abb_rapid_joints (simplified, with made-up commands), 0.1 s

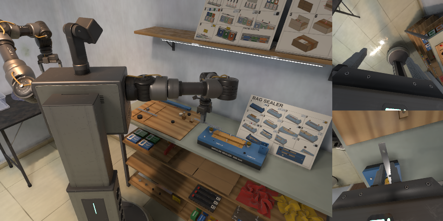R joints 96 95 -108 110 -79 -4 54, 296 -599 110, 0 1 -100, 78 -62 0, 15. L joints 136 37 -135 93 -75 34 136, 534 380 359, 0 0 -100, 0 -100 0, 110. Torso joints 805. Base. Camera -819 -331 864, 86 -2 -52, -3 -100 -1
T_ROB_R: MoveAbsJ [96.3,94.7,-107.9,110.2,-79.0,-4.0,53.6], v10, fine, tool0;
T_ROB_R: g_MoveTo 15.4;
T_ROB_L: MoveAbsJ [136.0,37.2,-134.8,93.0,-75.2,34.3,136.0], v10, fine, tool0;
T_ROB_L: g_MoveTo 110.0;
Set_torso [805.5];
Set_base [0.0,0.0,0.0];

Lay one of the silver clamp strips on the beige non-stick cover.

T_ROB_R: MoveAbsJ [95.1,99.7,-105.9,103.9,-79.5,-3.3,42.5], v400, fine, tool0;
T_ROB_R: g_MoveTo 10.1;
